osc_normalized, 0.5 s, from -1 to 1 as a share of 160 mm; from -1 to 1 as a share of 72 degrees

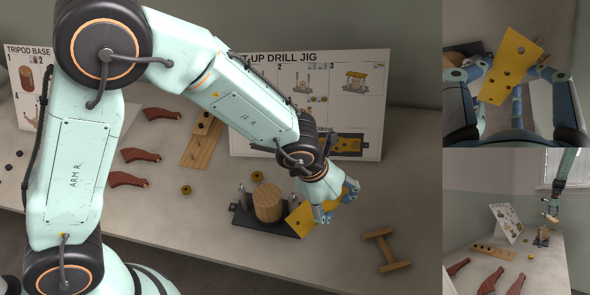R 276 -386 168, 18 -24 -95, -64 -77 7, 54, tips 0 -51 146, 22 15 144, -23 15 145. Base. Camera -183 -424 904, 57 33 -75, 31 -93 -17

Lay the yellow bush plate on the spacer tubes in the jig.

[-0.170, 0.551, 0.077, 0.201, 0.045, -0.519, 0.45, 0.000, 0.000, 0.000, 0.000, 0.000, 0.000, 0.000, 0.000, 0.000, 0.000, 0.000, 0.000]
